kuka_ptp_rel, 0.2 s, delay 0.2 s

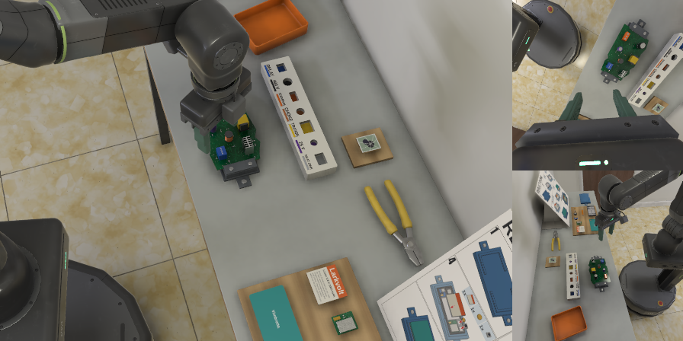R joints -30 20 89 0 70 73, 462 153 184, 0 0 -100, 69 72 0, 57. Torso joints 376. Camera 446 -437 1091, 7 49 -87, 100 -9 3

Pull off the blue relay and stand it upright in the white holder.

PTP_REL {A1 -1.44, A2 2.06, A3 0.66, A4 0.08, A5 -2.95, A6 9.44}
GRIP(24.3)
